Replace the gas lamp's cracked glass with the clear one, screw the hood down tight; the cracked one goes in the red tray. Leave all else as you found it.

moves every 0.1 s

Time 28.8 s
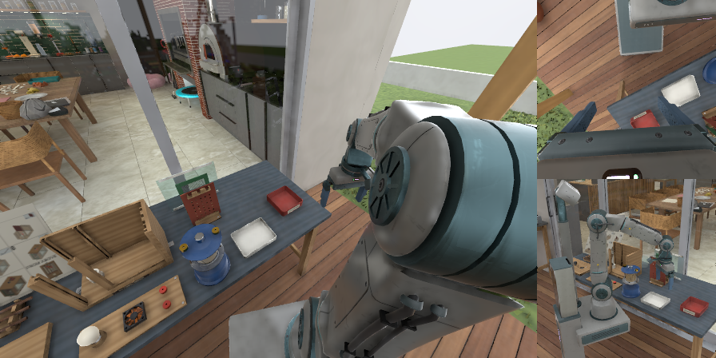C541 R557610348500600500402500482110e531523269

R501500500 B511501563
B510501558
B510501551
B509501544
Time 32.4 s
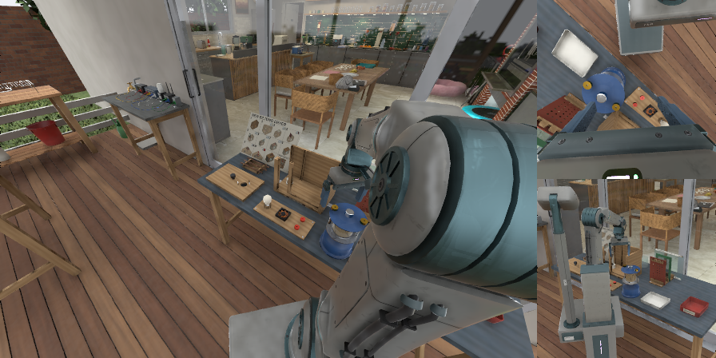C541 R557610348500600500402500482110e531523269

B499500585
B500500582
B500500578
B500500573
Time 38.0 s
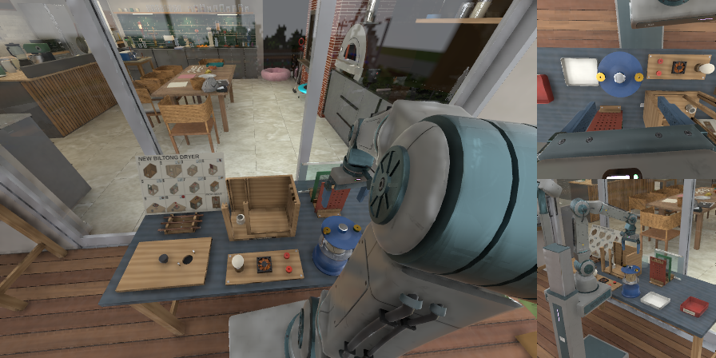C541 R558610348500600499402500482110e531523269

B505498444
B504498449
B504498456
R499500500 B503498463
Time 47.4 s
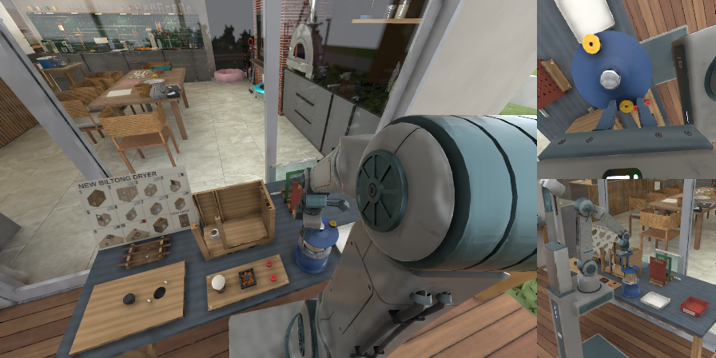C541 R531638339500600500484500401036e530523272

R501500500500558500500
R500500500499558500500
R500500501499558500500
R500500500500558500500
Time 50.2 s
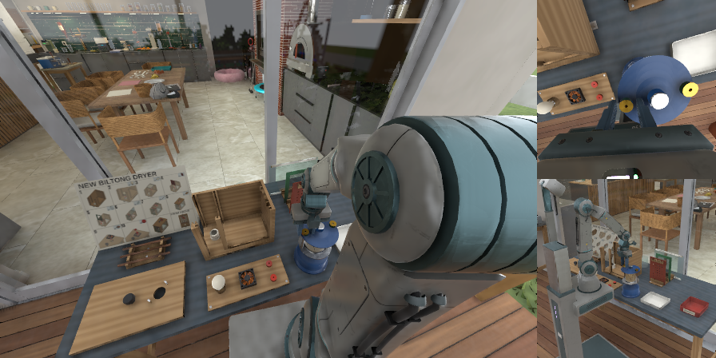C541 R531638339500600500599500513024e528523272

R500500499
hold
R500500499500496500500
R500500499500477499500
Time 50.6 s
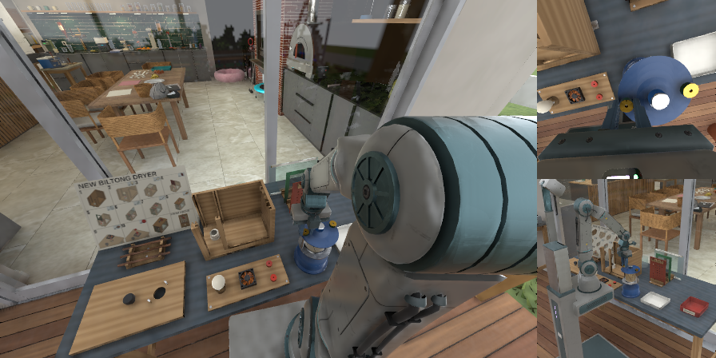C541 R531638339500600500598500518023e528523272

R500500499500456499500
R500500500500444500500
R500500500500442500500
R500500500500442500500
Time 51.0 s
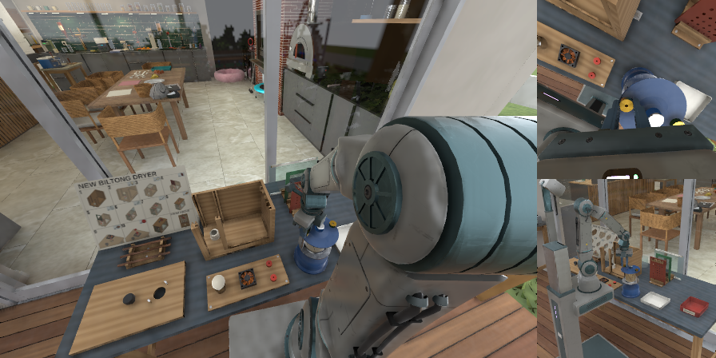C541 R531638339500600500559500581023e529523272

R500500500500442500500
R500500500500441500500
R500500500500441500500
R500500500501442500500
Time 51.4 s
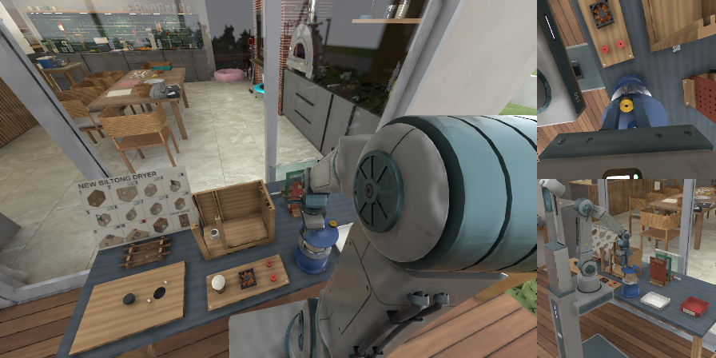C541 R531638339500600500480500598023e529523272

R500500500501442500500
R500500500501442500500
R500500500501441499500
R500500499501441499500
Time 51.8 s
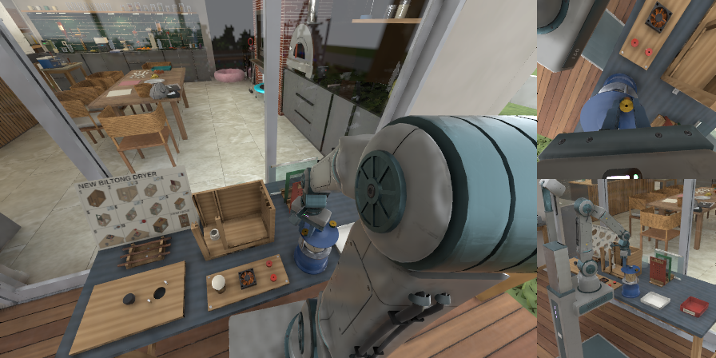C541 R531638339500600500415500552023e529523272

R500500499500442500500
R500500499500442500500
R500500499500442500500
R500500499500441500500
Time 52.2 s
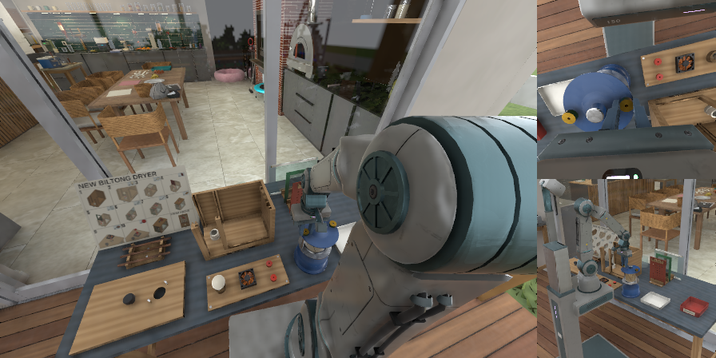C541 R531638339500600500404500474023e530523271

R500500499500441500500
R500500499500442500500
R500500499500442500500
R500500499500442500500
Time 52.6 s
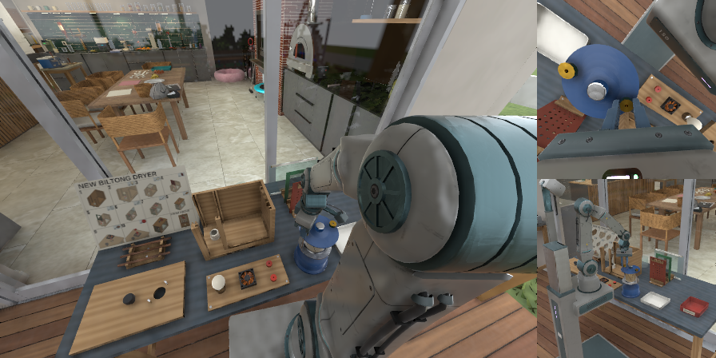C541 R531638339500600500454500411023e530523272

R500500500501441500500
R501500500501441500500
R501500500501442500500
R501500500501442499500
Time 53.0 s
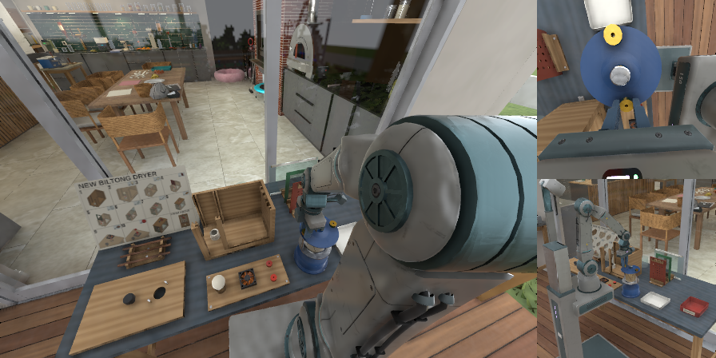C541 R531637339499600499534500406023e530523272

R501500500501442499500
R500500500501441500500
R500500500501443500500
R500500500501453500500
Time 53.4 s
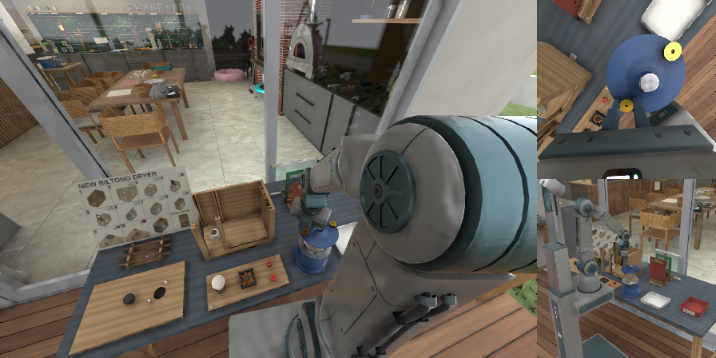C541 R531637339500600500591500459023e530523272

R500500500501466500513
R500500500500481500500
hold
R500500501500499500500
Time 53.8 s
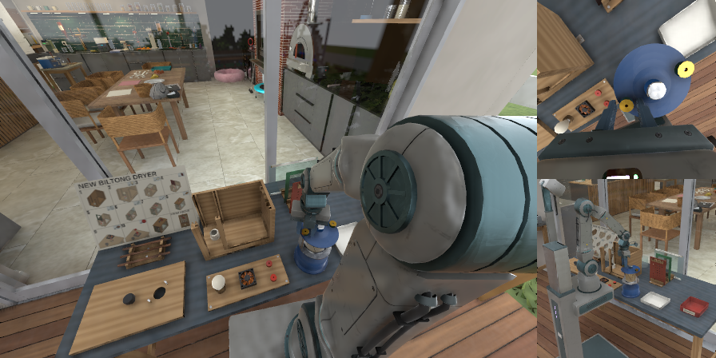C541 R531638339500600500598500481036e530523272

R500500500501504500500
R500500500500523500500
R501500500500544500500
R500500500500556500500
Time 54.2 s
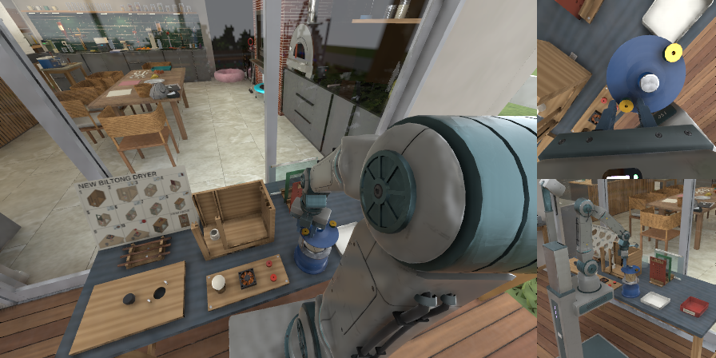C541 R531638339500600500583500444036e530523272

R500500500500558500500
R500500500500558501500
R500500500500558501500
R500500500500558500500
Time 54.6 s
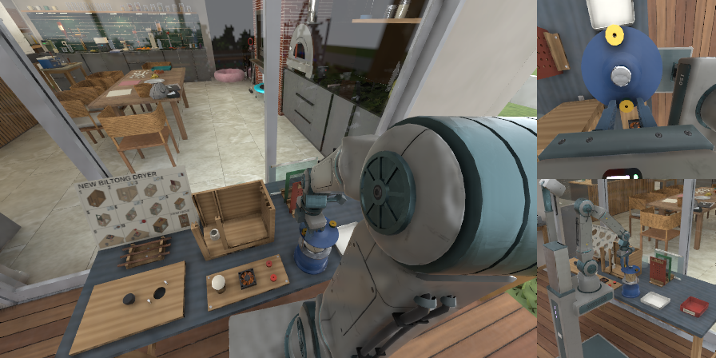C541 R531638339500600500516500401036e530523271

R500499500499558500500
R500500500499558500500
R500500500500558500500
R500500500500559500500
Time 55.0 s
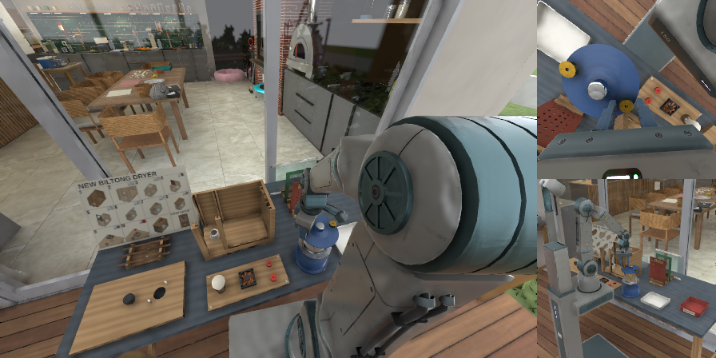C541 R531637339500600500439500421036e530523272

R500500500500559501500
R500500500500558501500
R500500500500558500500
R500500500499558500500
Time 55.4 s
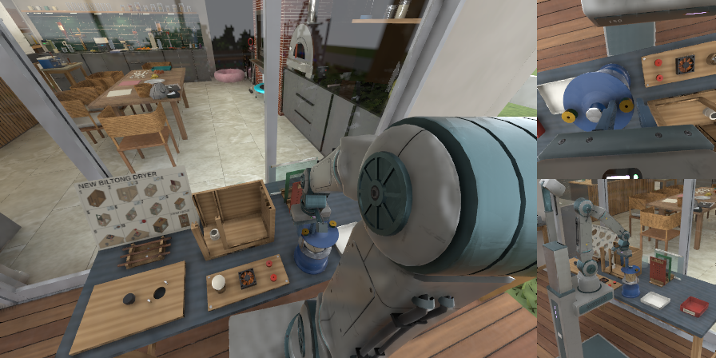C541 R531637339500600500400500491036e530523271

R500500500499558500500
R500500500500558500500
R500500500500558500500
R500500500500559501500
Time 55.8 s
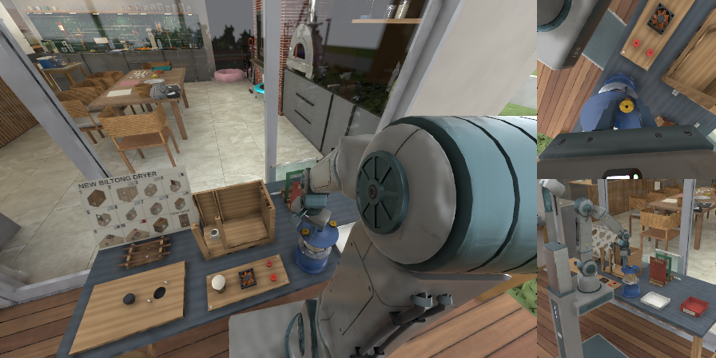C541 R531638339500600500426500567036e529523272

R500500500500559501500
R500500500500558500500
R500500500500558500500
R500500500500558500500
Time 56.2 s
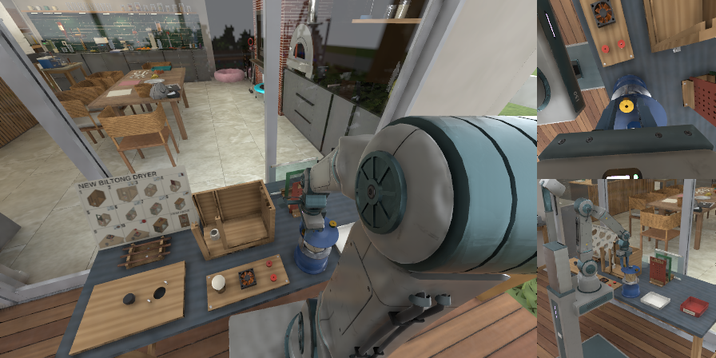C541 R531638339500600500499500600036e529523272

R500500500500558500500
R500500500500558500500
R500500500500558501500
R500500500500558501500
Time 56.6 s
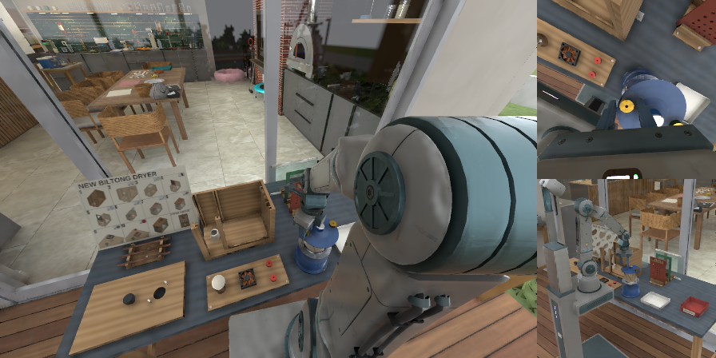C541 R531638339500600500572500570036e529523271

R500499500500557500500
R500500500499547500500
R500500500500534500500
R501500500500519500500
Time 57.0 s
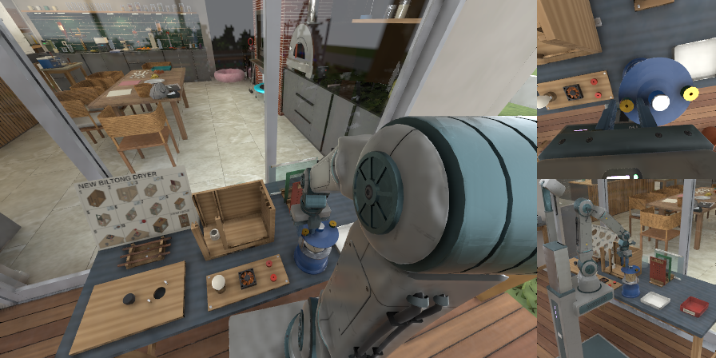C541 R531638339500600500599500517036e529523271

hold
R500500500
hold
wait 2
R500500501500500500465
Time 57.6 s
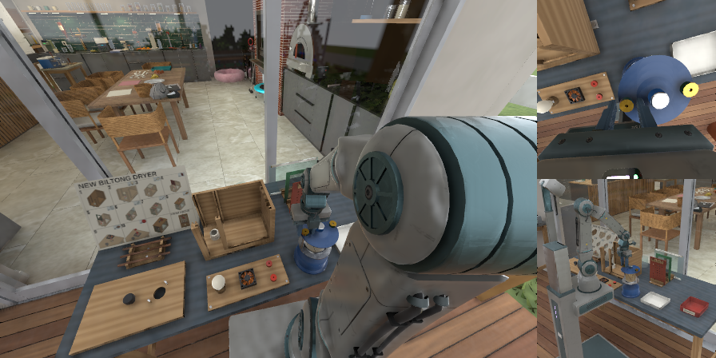C541 R531638339500600500599500514036e529523271

hold
hold
hold
R500500500500496500500
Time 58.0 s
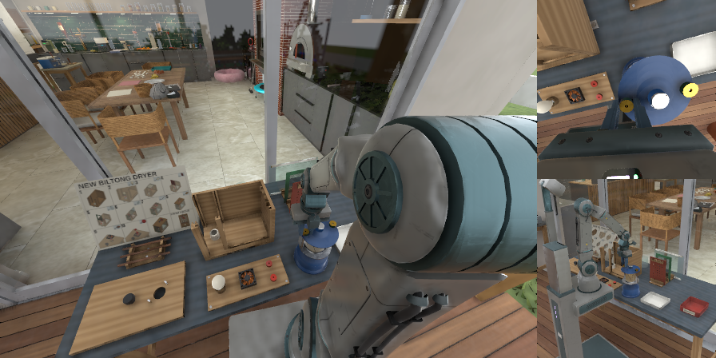C541 R531638339500600500599500514024e529523272

R500500500500477500500
R500500500500456500500
R500500500500445500500
R500500500500442500500
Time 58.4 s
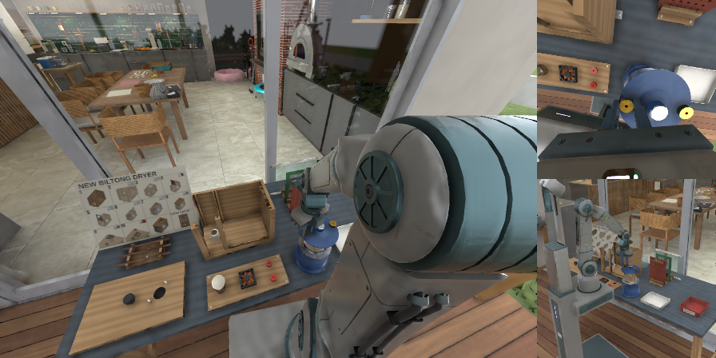C541 R531638339500600500580500560024e529523272

R500500500501441500500
R500500500501441500500
R500500500501442500500
R500500500500442499500
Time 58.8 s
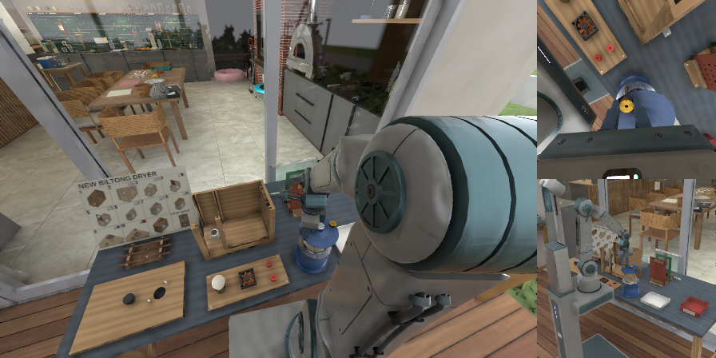C541 R531637339500600500510500599024e529523272

R500500500501442499500
R500500500501441500500
R500500501500441500500
R500500501500442500500
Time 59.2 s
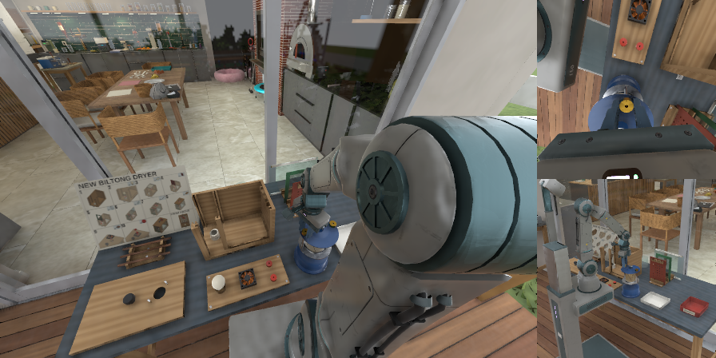C541 R531637339500600500434500575024e529523272

R500500501500442500500
R500500501500442500500
R500500501501441500500
R500500501501441500500
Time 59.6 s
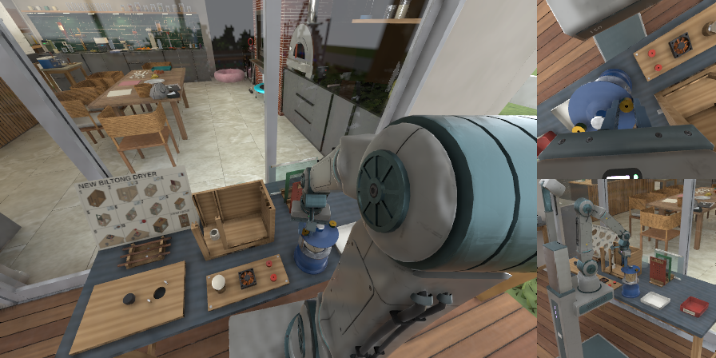C541 R531637339500600500400500503024e530523272

R500500501501442500500
R500500501500442500500
R500500501501442500500
R500500501501441500500
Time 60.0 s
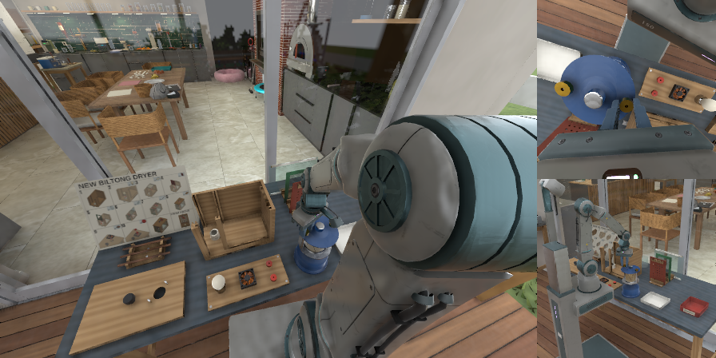C541 R531637339500600500430500429024e530523272

R500500500501441500500
R500500500501442499500
R500500500501442499500
R500500500501442500500
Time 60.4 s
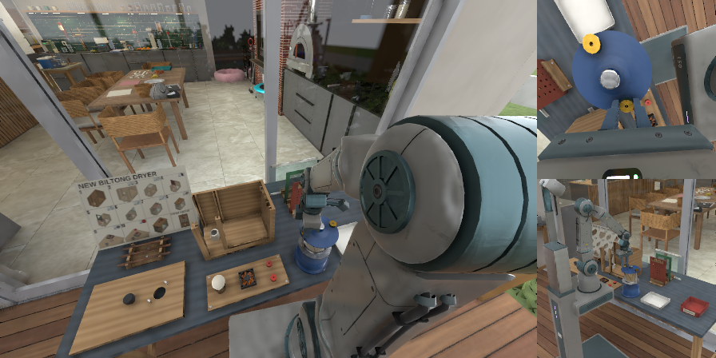C541 R531637339500600500505500400024e530523272

R500500500500441500500
R500500500501441500500
R500500500501442500500
R500500500501444500500
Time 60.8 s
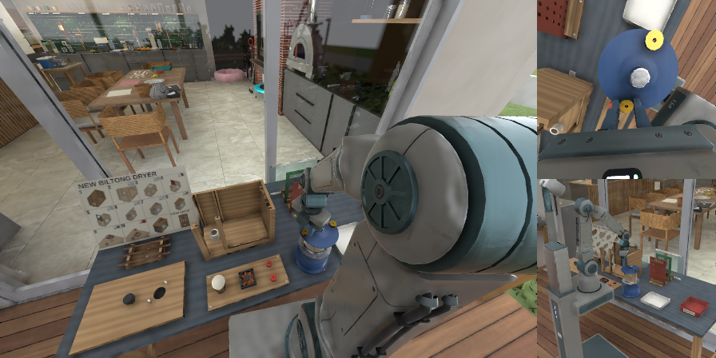C541 R531637339500600500576500436024e531523272

R500500500500453500500
R500500500500465500511
R500500500500481500500
hold
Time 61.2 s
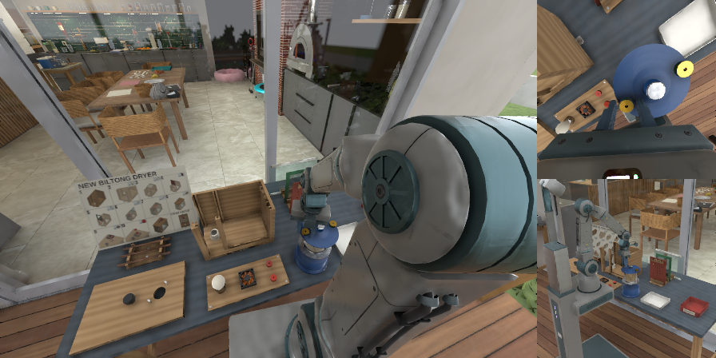C541 R531637339500600500598500481035e531523272

R500500500500499500500
R500500500500504500500
R500500500500523500500
R500500500500544500500
